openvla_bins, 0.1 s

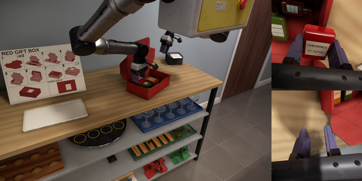R 199 -279 1326, -31 94 14, -54 -5 -84, 30. L 19 -72 1095, -2 86 51, -65 38 -66, 51. Base. Camera 622, 2 -86 -52

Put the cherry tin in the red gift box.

128 128 128 128 128 128 82 129 130 142 128 126 126 115 128 128 128
